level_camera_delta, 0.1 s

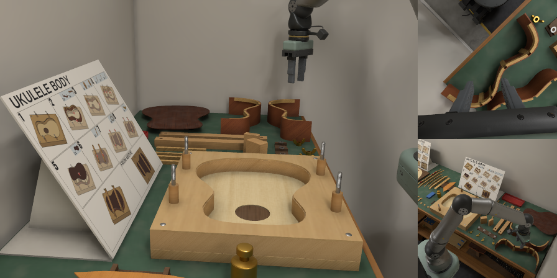R 286 231 1372, 1 100 0, -68 0 -73, 47. Base. Camera 398, 0 31 95, 100 -1 0

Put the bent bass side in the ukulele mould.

R459543511501527500484
